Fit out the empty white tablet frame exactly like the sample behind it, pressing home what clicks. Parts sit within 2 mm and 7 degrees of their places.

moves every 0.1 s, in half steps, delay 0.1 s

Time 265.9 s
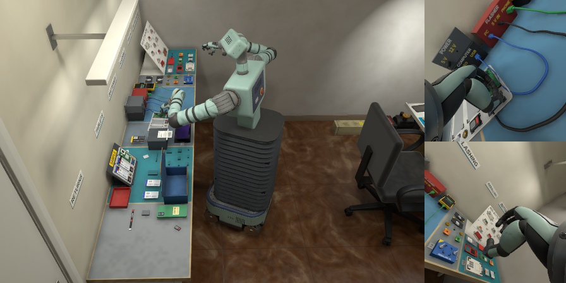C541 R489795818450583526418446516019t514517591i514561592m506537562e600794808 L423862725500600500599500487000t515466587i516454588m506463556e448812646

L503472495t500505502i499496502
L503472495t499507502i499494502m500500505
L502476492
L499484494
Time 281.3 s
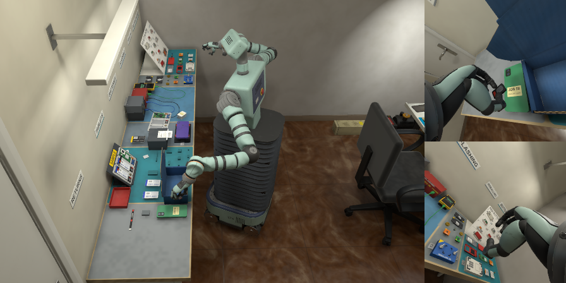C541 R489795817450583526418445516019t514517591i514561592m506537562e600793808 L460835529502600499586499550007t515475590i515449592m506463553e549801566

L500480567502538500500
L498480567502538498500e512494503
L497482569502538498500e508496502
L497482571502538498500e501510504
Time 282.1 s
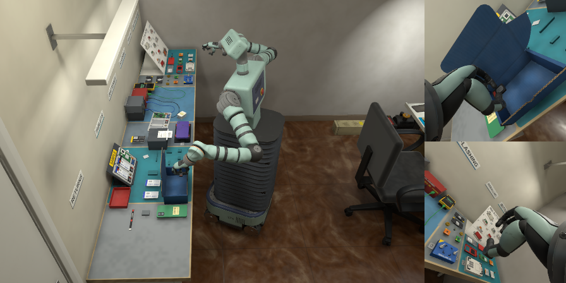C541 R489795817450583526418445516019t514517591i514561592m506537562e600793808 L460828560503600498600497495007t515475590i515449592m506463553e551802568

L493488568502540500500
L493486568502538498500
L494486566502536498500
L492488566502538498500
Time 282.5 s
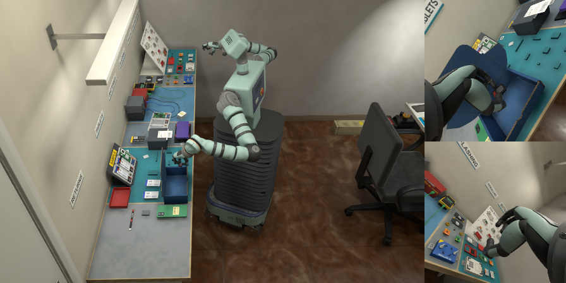C541 R489795817450583526418445516019t514517591i514561592m506537562e600793809 L459826575503600498594496467007t515475590i515449592m506463553e548799565

L492490566502538498500
L492490566502536500500
L490490565502536500500e464500488
L490492563500538498500e456498486
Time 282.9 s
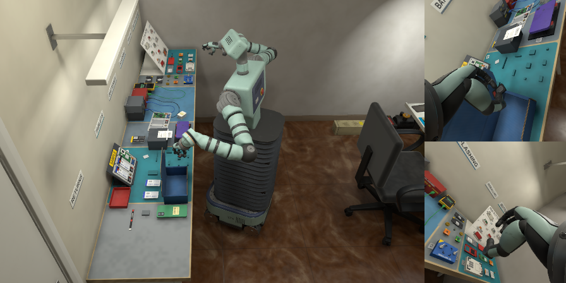C541 R489795817450583526418445516019t514517591i514561592m506537562e600793809 L457824588503600498583496444007t515475590i515449592m506463553e543798563

L490492563500538498500e450496487
L490492563502536498500e447492489
L488492563502536500500
L488494563502538500500
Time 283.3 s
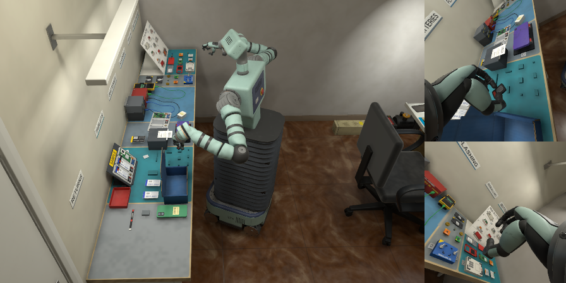C541 R489795817450583526418445516019t514517591i514561592m506537562e600793808 L455823602504600497564495423007t515475590i515449592m506463553e532797560

L489496561502538498500
L489496561502536498500
L489494561502536500500
L487496559502536500500
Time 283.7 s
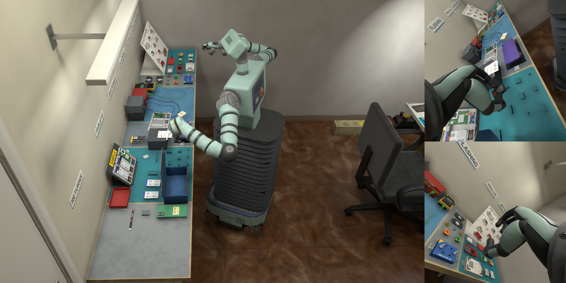C541 R489795817450583526418445516019t514517591i514561592m506537562e600793808 L452822618503600497536496407007t515475590i515449592m506463553e513792559

L487498559502536500500
L487498561502536498500
L487498561502536498500
L485500558502536500500e421480524
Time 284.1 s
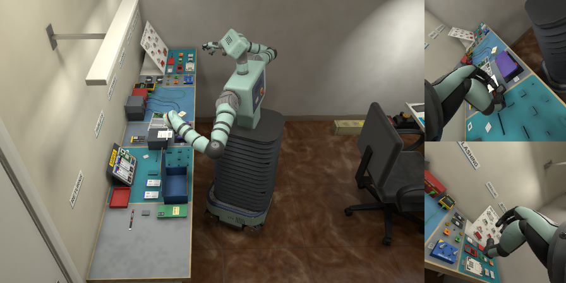C541 R489795817450583526418445516019t514517591i514561592m506537562e600793808 L448822632503600496508496400007t515475590i515449592m506463553e496786561

L486500556502536500500
L486500554502538500500
L484502554502538500500
L484504556502536500500t499496498
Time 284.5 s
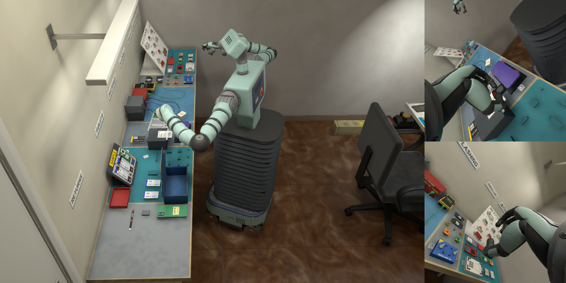C541 R489795818450583526418445516019t514517591i514561592m506537562e600793809 L445823644503600496479496402007t515475590i515449592m506463553e479783568

L484506556502536500500
L484508554502536500500
L485508552502536500500
L485508552502536500500
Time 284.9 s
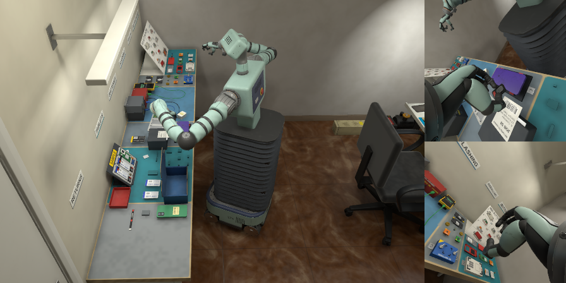C541 R489795818450583526418445516019t514517591i514561592m506537562e600793808 L441825656502600496453497412007t515475590i515449592m506463553e464791581

L483510551502536500500
L481514549502536500500
L482516547502536500500
L482518543502536500500
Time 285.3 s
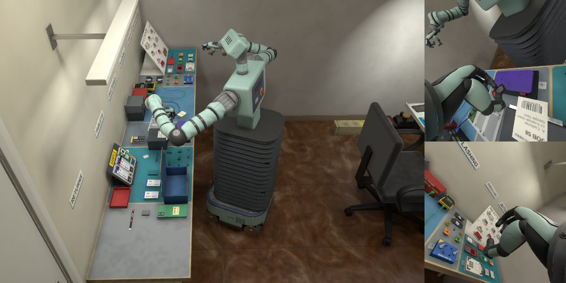C541 R489795818450583526418445516019t514517591i514561592m506537562e600793808 L436829668502600496430498429007t514475590i515449592m506463553e453797596

L482520543502536500500
L483524541500538502500
L481528539500536502500
L482532537502536500500
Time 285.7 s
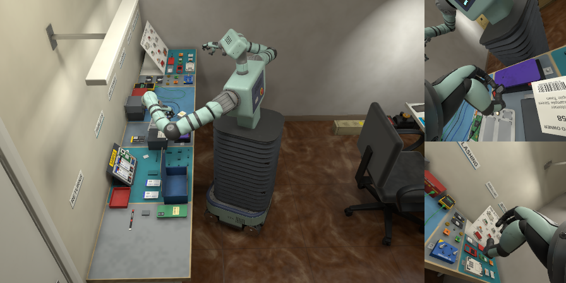C541 R489795818450583526418445516019t514517591i514561592m506537562e600793808 L432834676501600496414499449007t514475590i515449592m506463553e448799608

L483536533502536500500
L481544529502536502500
L482550527502536502500
L483554521500534502500
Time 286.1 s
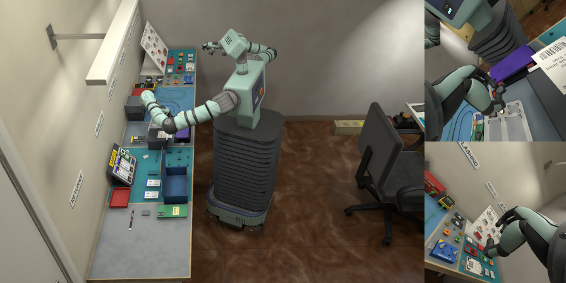C541 R489795818450583526418445516019t514517591i514561592m506537562e600793808 L427844685500600497402500478007t514475590i515449592m506463553e444803627

L487556512500530502500
L493548505500522502500
L496532499500514502500
L498518498502508500500
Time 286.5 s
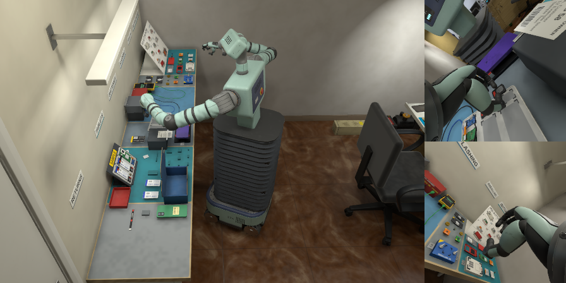C541 R489795818450583526418445516019t514517591i514561592m506537562e600793808 L425855688500600497400500497007t514475590i515449592m506463553e445806635

L500510498
L500504498500502502500
L500500498
hold
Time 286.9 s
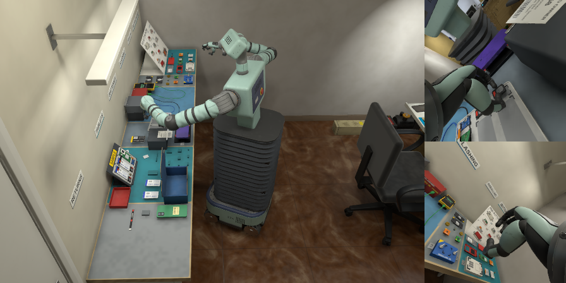C541 R489795818450583526418445516019t514517591i514561592m506537562e600793808 L424858688499600497400499501007t514475590i515449592m506463553e445808636

L500498498
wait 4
L503498497
L503498495
hold
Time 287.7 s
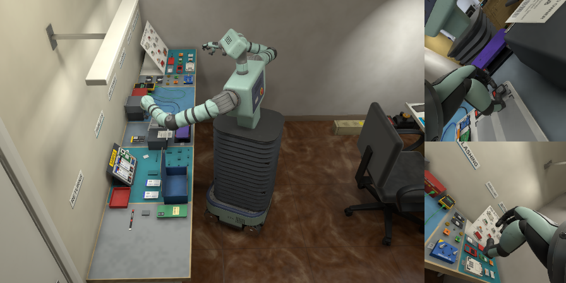C541 R489795818450583526418445516019t514517591i514561592m506537562e600793808 L424859688499600497400499502007t514475590i515449592m506463553e446808636

hold
hold
L500502498495502497500
L500504498491502496500
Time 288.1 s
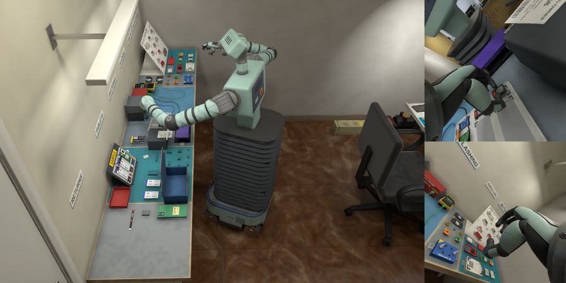C541 R489795818450583526418445516019t514517591i514561592m506537562e600793808 L424859687500600495400500502007t514475590i515449592m506463553e445808637

L500504498
L501506496498500502500
L501504496
L500502498500500500500
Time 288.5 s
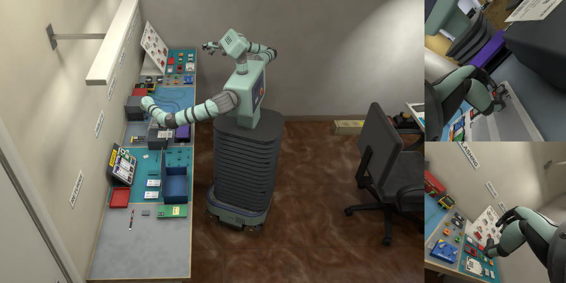C541 R489795818450583526418445516019t514517591i514561592m506537562e600793808 L424861687500600492400501502007t514475590i515449592m506463553e445808639

hold
hold
hold
L502496498
L502494500
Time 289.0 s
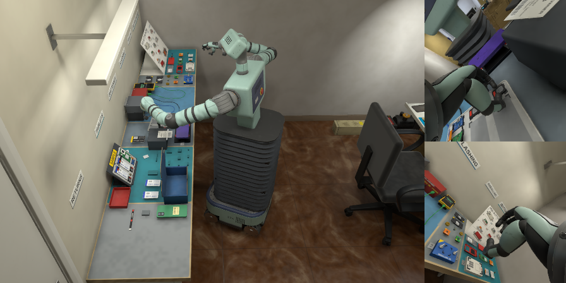C541 R489795818450583526418445516019t514517591i514561592m506537562e600793808 L424861687501600492400501502007t514475590i515449592m506463553e446808639

L500496500
L500498498
hold
hold
L501500496
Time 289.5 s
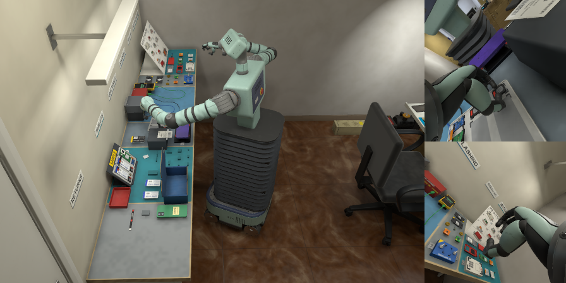C541 R489795818450583526418445516019t514517591i514561592m506537562e600793808 L424861688501600492400501502007t514475590i515449592m506463553e445808640

hold
L502498498
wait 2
Lt501497499i501504499
L500498498t500499500i500501500
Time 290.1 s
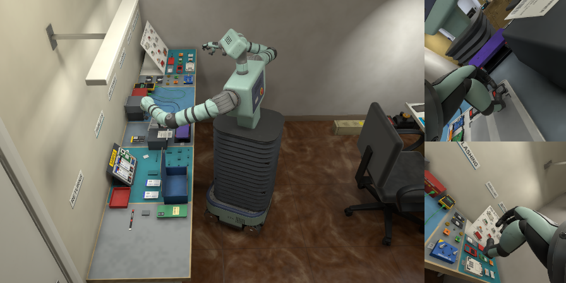C541 R489795818450583526418445516019t514517591i514561592m506537562e600793808 L424861688501600492400501502007t514475590i515449592m506463553e446808640

Lt500501500i500499500
Lt500502500i500498500
Lt500503500i500497500
Li499496500m500501504
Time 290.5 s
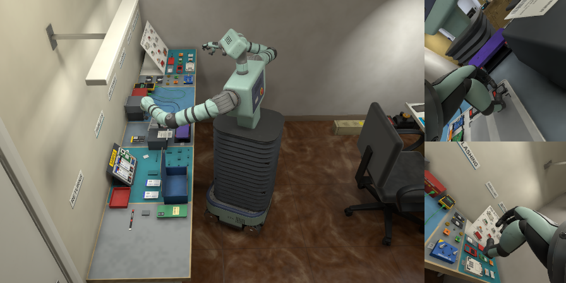C541 R489795818450583526418445516019t514517591i514561592m506537562e600793808 L424861688501600492400501502008t515476590i515448592m506463553e446808640

L503492497t500501500m500500505
L503488497m500500505
L500482500m500500505
L502476502m500500504
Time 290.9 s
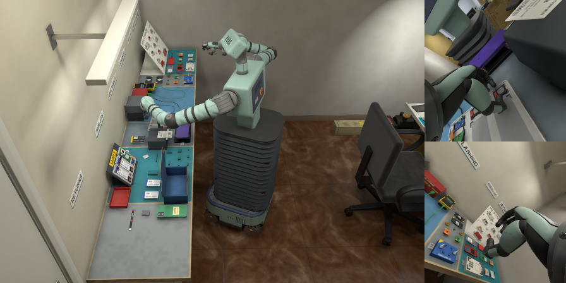C541 R489795818450583526418445516019t514517591i514561592m506537562e600793808 L424860688501600492400501502012t515478590i514444592m506463558e445807639

L503472505
L501472506
L501480504m500500501
L502486502
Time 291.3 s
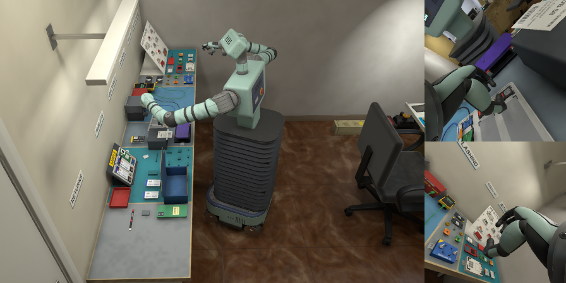C541 R489795818450583526418445516019t514517591i514561592m506537562e600793808 L424855689500600492400501502012t515478590i514444592m506463562e444804640

hold
hold
L501498496
hold
R501494496t500498500i500503500 L501492496
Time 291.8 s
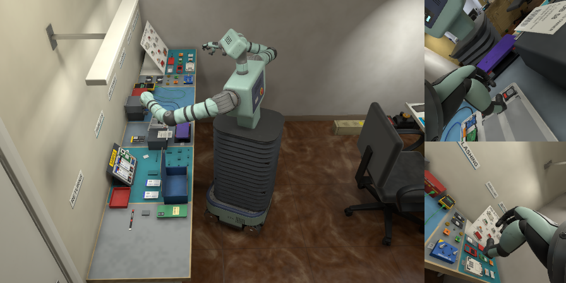C541 R489795818450583526418445516019t514517591i514561592m506537562e600793808 L424854690501600492400501502011t515478590i514444592m506463562e443803640

R502488492507494495500t498492500i499508499 L503466486502490502500
R501482486512486490500t499491502i499509501 L506440475505480507500
R503480484517482487500 L507426467506474510500
R505480489519478486500 L505424466508468512500e501478429
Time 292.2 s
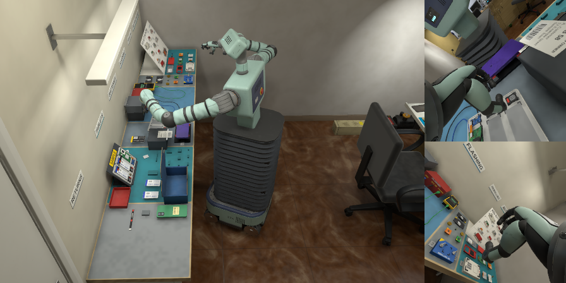C541 R489793816453583529414450504032t512509592i513570592m506537562e601788809 L424843686496600494401496489011t515478590i514444592m506463562e442798628

R506484493520478484500 L502428470508466512500e506484434
R507488495520478484500 L502436472508468512500
R509490498520476484500 L502442474509468514500
R508492500519476486500 L499446475511468515500
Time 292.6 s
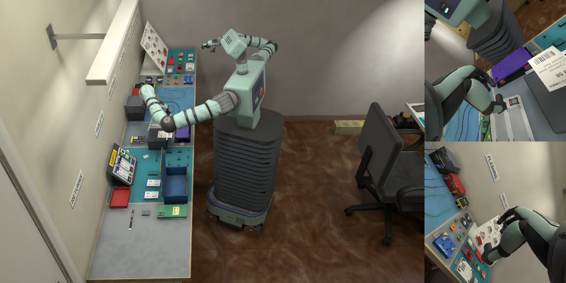C541 R490790815458584534409462481033t513508593i513571593m506537562e600781810 L424829680486599499408487464011t515478590i514444592m506463562e444795614

R511494498518476485500 L499452475512468513500
R513494499518476483500 L499454475512468511500
R514498501518476483500 L499456477514468511500
R516502501518476485500 L497460477516468512500
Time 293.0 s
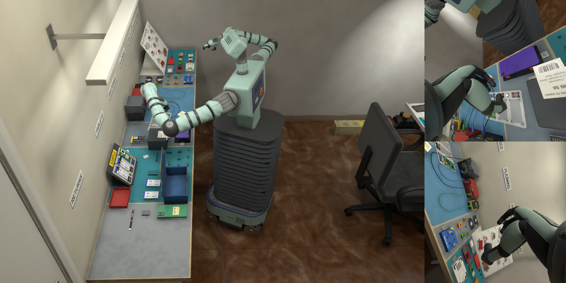C541 R492790816461584537411475462033t513508593i513571593m506537562e600778811 L424820675477597503419483444011t515478590i514444592m506463562e447793605

R518506500518478485500 L497462477516470512500
R520510500515480487500 L498462479516470512500
R522516501513482488500 L498464479518470510500
R520516500510488492500 L496468479519470508500e528508463
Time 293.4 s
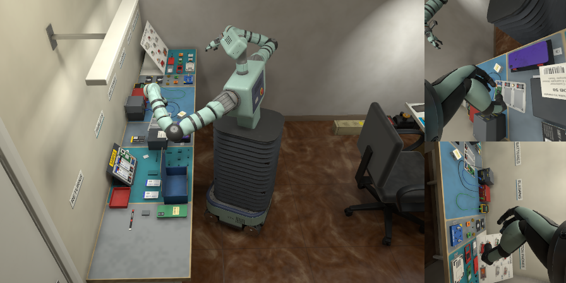C541 R497793816463583541418491444033t513508593i513571593m506537562e601779810 L422811671466594509439485422011t515478590i514444592m506463562e454791592

R513510499505494497500 L496468479519470508500e530510466
R504502499500498498500 L496470479519470508500
R502496498 L496472479519470506500
L496472479521470505500
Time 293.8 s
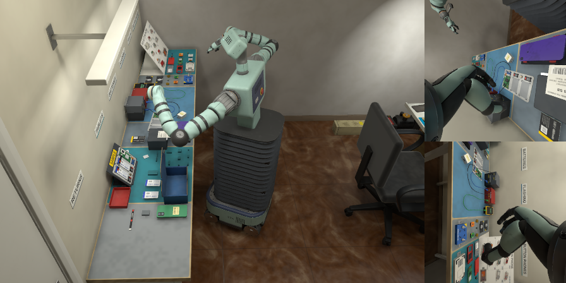C541 R498795817463583542419494442033t513508593i513571593m506537562e601780810 L421804666458590513460495409011t515478590i514444592m506463562e461792584

L497474477521470505500
L497476477521470505500
L496476479520470502500
L496478479520470502500e528520484
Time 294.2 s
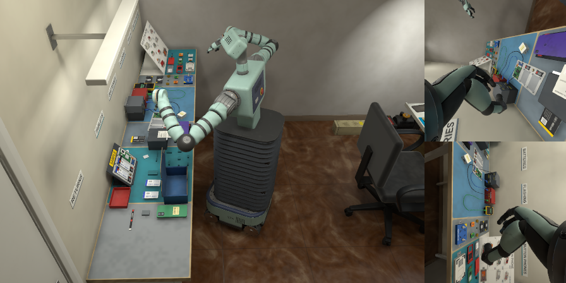C541 R498794816463583542419494442033t513508593i513571593m506537562e601780810 L420799662452586517482510402011t515478590i514444592m506463562e469795577

L496480479522470501500
L497480477522470501500
L497480477521470498500
L495482476521470498500
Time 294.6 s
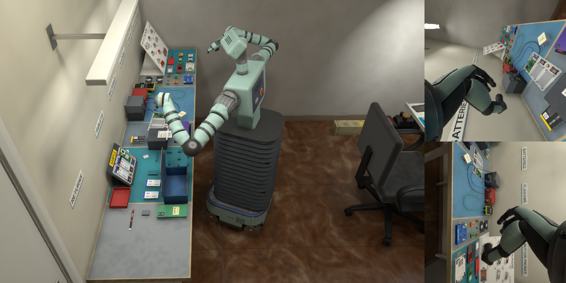C541 R498794816463583542419494442033t513508593i513571593m506537562e601780810 L418795657448583520505526404011t515478590i514444592m506463562e476799574

L495484474521470498500
L495486474521470496500
L495488474519470496500e523528497
L496490472520470494500
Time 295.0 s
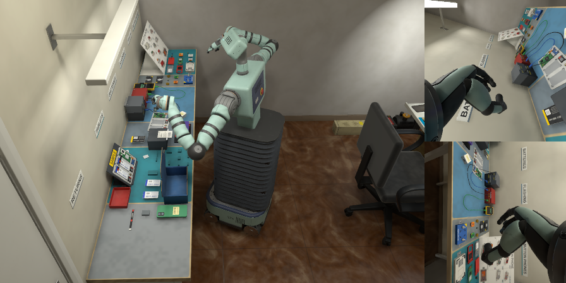C541 R498794816463583542419494442033t513508593i513571593m506537562e601780810 L417792651445581520528540413011t515478590i514444592m506463562e481805572

L496492471520470494500
L497494469518468494500
L497496467518468492500
L496498462518468492500
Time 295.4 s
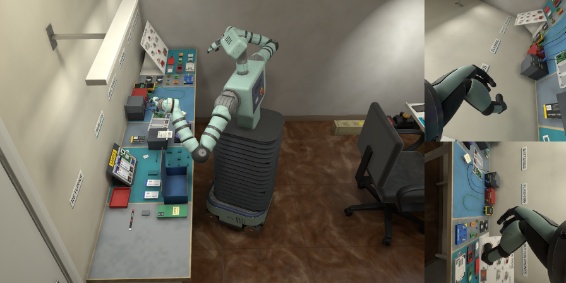C541 R498794816463583542419494442033t513508593i513571593m506537562e601779810 L416791644445581519550550429011t515478590i514444592m506463562e487808572

L495504458516470493500
L496510454516470493500e526528504
L496514452514472493500e527532506
L497516456510478494500
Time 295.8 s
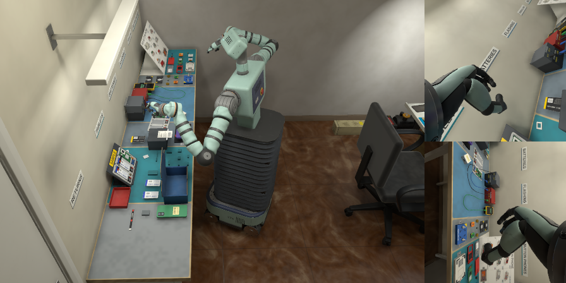C541 R498795816463583542419494442033t513508593i513571593m506537562e601780810 L414793636446582518565554447011t515478590i514444592m506463562e491812572

L500508473505488497500
L502502490
hold
hold
hold
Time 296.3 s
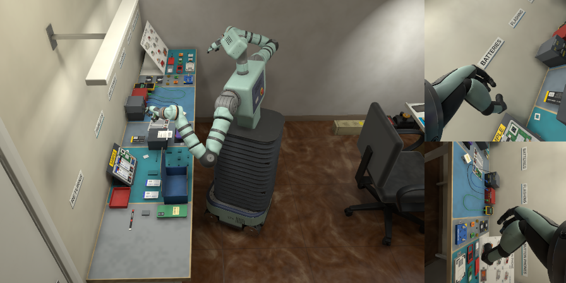C541 R498794816463583542419494442033t513508593i513571593m506537562e601779810 L414795631446583516570554454011t515478590i514444592m506463562e495816572

hold
L502496500
hold
L502496500
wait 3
B500501505
B499503515
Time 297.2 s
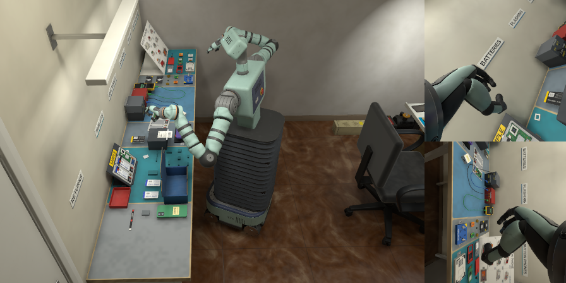C541 R498794816463583542419494442033t513508593i513571593m506537562e601779810 L414795631446583516570554454011t515478590i514444592m506463562e494816572

B498505525
B498507534
B497509543
B496511552
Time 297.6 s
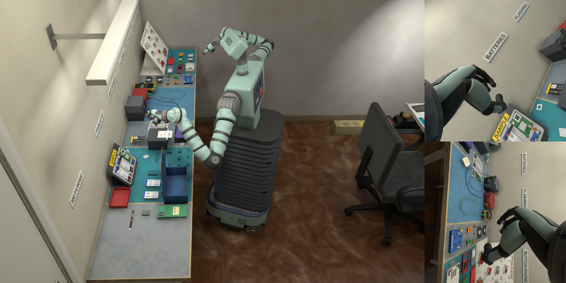C541 R487795809460583538425494435033t513508593i513571593m506537562e587779811 L419795617445583511574554460011t515478590i514444592m506463562e507816563

B495512560
B495513566
B495514571
B495515575
